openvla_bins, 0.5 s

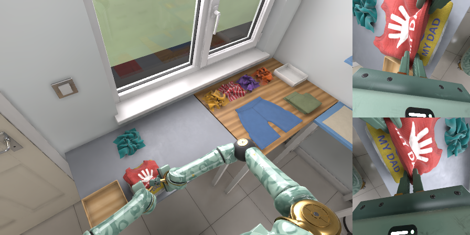R -81 302 948, -42 27 87, -40 -91 9, 9. L -163 348 910, -20 16 97, 53 85 -3, 10. Base. Camera 1049, 5 -61 -79

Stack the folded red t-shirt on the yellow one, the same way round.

130 136 135 126 129 127 11 130 137 136 126 129 127 12 128 128 128
